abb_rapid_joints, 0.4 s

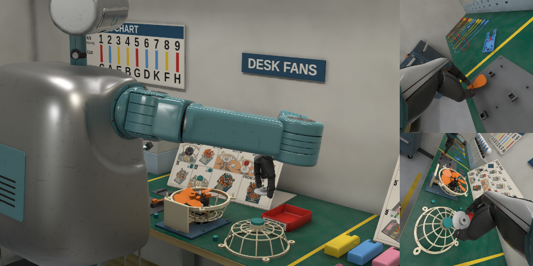R joints 82 64 -85 106 97 -50 -25, 472 -237 969, 0 0 -100, 48 88 0, 32, tips 15 13 125, 15 75 125, 6 45 63. L joints 84 47 -111 110 58 -101 161, 408 324 858, 1 1 -100, 1 -100 -1, 6, tips 16 -32 124, 15 -62 125, 7 -44 74. Torso joints 332. Base. Camera -754 -1112 1478, 72 65 -23, 67 -74 1
T_ROB_R: MoveAbsJ [81.7,64.3,-84.7,106.2,96.9,-49.9,-25.2], vmax, fine, tool0;
T_ROB_R: g_MoveTo 31.8;
T_ROB_R: Set_thumb [14.7,13.1,124.5];
T_ROB_R: Set_index [14.9,75.0,125.4];
T_ROB_R: Set_middle [6.2,44.8,62.5];
T_ROB_L: MoveAbsJ [84.2,46.8,-110.8,110.3,57.9,-101.1,161.5], vmax, fine, tool0;
T_ROB_L: g_MoveTo 5.7;
T_ROB_L: Set_thumb [15.7,-31.9,124.5];
T_ROB_L: Set_index [15.5,-61.6,125.1];
T_ROB_L: Set_middle [6.5,-43.7,73.9];
Set_torso [332.3];
Set_base [0.0,0.0,0.0];

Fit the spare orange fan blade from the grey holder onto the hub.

T_ROB_R: MoveAbsJ [81.7,64.3,-84.7,106.2,96.8,-50.0,-25.2], vmax, fine, tool0;
T_ROB_R: g_MoveTo 16.5;
T_ROB_R: Set_thumb [16.7,25.1,123.5];
T_ROB_R: Set_index [16.1,64.6,124.2];
T_ROB_R: Set_middle [6.3,44.8,62.4];
T_ROB_L: MoveAbsJ [84.1,51.0,-111.5,112.6,56.2,-99.9,159.5], vmax, fine, tool0;
T_ROB_L: Set_thumb [15.5,-32.1,124.5];
T_ROB_L: Set_index [15.4,-61.5,125.1];
T_ROB_L: Set_middle [6.5,-43.7,73.5];
Set_base [0.0,0.1,0.0];
